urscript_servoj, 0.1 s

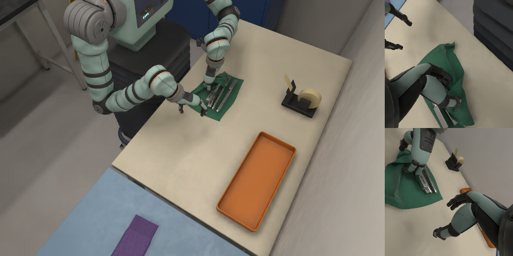R joints 3 13 -7 139 63 -119 35, 353 -176 73, 0 1 -100, 88 47 0, 60, tips 13 3 104, 18 76 105, 3 76 105. L joints 44 16 -52 109 97 -138 48, 325 18 39, -8 52 -85, -13 84 53, 42, tips 13 -12 104, 18 -66 105, 3 -66 105. Torso joints 271. Base. Camera 659 -655 883, -28 44 -85, 85 53 -1
servoj([0.0582, 0.2300, -0.1163, 2.4269, 1.0976, -2.0818, 0.6169]) # right
rq_move(64) # right
set_thumb([0.013, 0.003, 0.104]) # right
set_index([0.018, 0.076, 0.105]) # right
set_middle([0.003, 0.076, 0.105]) # right
servoj([0.7756, 0.2736, -0.9067, 1.9047, 1.6917, -2.4114, 0.8373]) # left
rq_move(123) # left
set_thumb([0.013, -0.012, 0.104]) # left
set_index([0.018, -0.066, 0.105]) # left
set_middle([0.003, -0.066, 0.105]) # left
set_torso([0.271])
set_base([0.000, 0.000, 0.0000])

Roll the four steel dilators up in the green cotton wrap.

servoj([0.0596, 0.2301, -0.1157, 2.4282, 1.0997, -2.0848, 0.6194]) # right
servoj([0.7373, 0.2926, -0.8857, 1.9325, 1.6847, -2.4270, 0.8210]) # left
rq_move(122) # left
